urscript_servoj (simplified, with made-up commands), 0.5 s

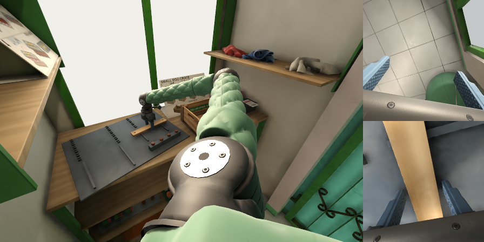R joints 67 91 -89 90 90 -68 -61, 563 -832 28, 0 0 -100, -86 51 0, 62. L joints -16 77 -3 137 58 -91 61, 457 466 51, 6 17 -98, 25 -96 -15, 110. Torso joints 702. Base. Head -72 34. Camera 84 -86 660, 26 -79 -56, -95 -31 0
right: servoj([1.1756, 1.5903, -1.5500, 1.5716, 1.5750, -1.1926, -1.0589])
right: rq_move(111)
left: servoj([-0.2805, 1.3424, -0.0501, 2.3935, 1.0150, -1.5855, 1.0562])
left: rq_move(0)
set_torso([0.702])
set_base([0.000, 0.000, 0.0000])
set_head([-1.2522, 0.5962])

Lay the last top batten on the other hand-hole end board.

right: servoj([1.1748, 1.5896, -1.5494, 1.5693, 1.5776, -1.1947, -1.0654])
right: rq_move(178)
set_base([0.000, 0.000, 0.0001])
